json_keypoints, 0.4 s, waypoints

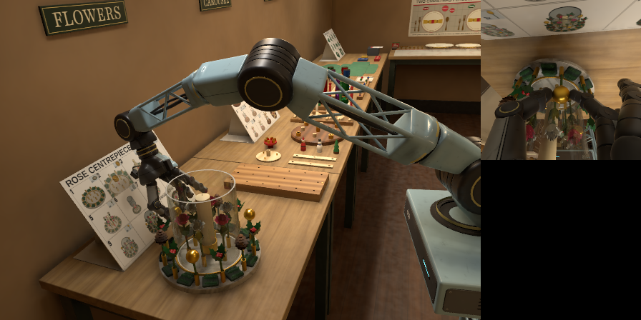R 816 -60 116, -35 12 -93, -30 -95 -1, 30, tips 0 -27 176, 30 108 169, 0 25 178, -30 115 165. Camera 377 817 692, 23 -88 -41, -97 -22 -7
{"arm": {"points": [857.6, -74.1, 227.8, 823.7, -36.4, 116.2, 808.7, -83.6, 115.8], "thumb": [0.0, -27.5, 175.8], "index": [30.3, 108.2, 169.1], "middle": [0.0, 25.3, 177.8], "ring": [-30.3, 115.5, 164.9]}}

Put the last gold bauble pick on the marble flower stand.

{"arm": {"points": [858.4, -73.2, 234.9, 825.1, -32.3, 123.3, 807.6, -87.6, 123.3], "thumb": [0.0, -33.7, 175.9], "index": [30.3, 109.2, 168.1], "middle": [0.0, 31.4, 177.8], "ring": [-30.3, 115.6, 165.0]}}
